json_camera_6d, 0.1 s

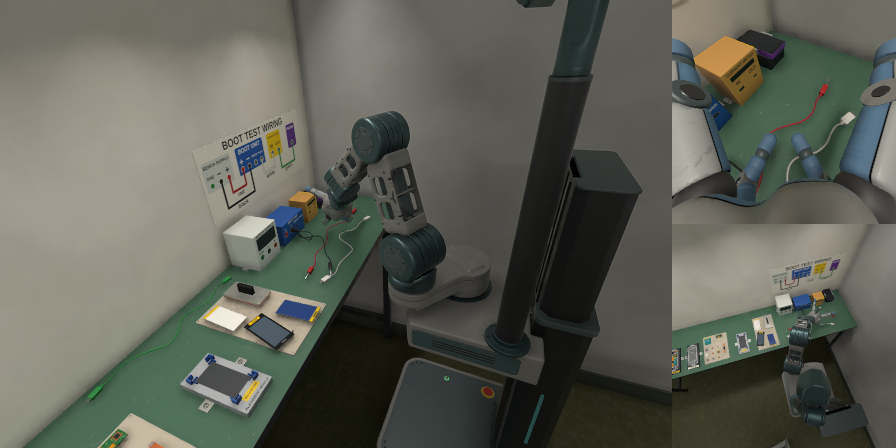R -4 -48 1215, -8 15 99, 79 62 -3, 135, tips 0 -126 136, 126 0 136, 0 28 158, -28 0 158. Base. Camera 635, -9 -87 -49
{"arm": {"position": [-0.004, -0.048, 1.215], "rotation": [0.613, -0.772, 0.170, 0.786, 0.618, -0.026], "gripper": 0.135, "thumb": [0.000, -0.126, 0.136], "index": [0.126, 0.000, 0.136], "middle": [0.000, 0.028, 0.158], "ring": [-0.028, 0.000, 0.158]}, "base": [0.000, 0.000, 0.000]}

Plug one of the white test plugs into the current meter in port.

{"arm": {"position": [0.023, -0.056, 1.230], "rotation": [0.710, -0.705, 0.000, 0.694, 0.699, -0.170], "gripper": 0.135, "thumb": [0.000, -0.126, 0.136], "index": [0.126, 0.000, 0.136], "middle": [0.000, 0.028, 0.158], "ring": [-0.028, 0.000, 0.158]}, "base": [0.000, 0.000, 0.000]}
